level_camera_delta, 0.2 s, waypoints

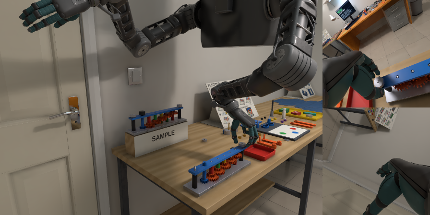R -322 -84 663, -87 44 21, -16 15 -97, 96, tips 15 -12 123, 21 106 124, 4 106 125, -13 107 122. L 325 356 861, 0 100 1, -79 -1 61, 35, tips 15 -22 124, 23 -71 125, 6 -72 125, -10 -41 66. Base. Camera 451, 0 23 97, 100 2 0

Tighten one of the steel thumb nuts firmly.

R500500500 L500500500500471499499t500500500i500499500m500500500r500500500 B500500500
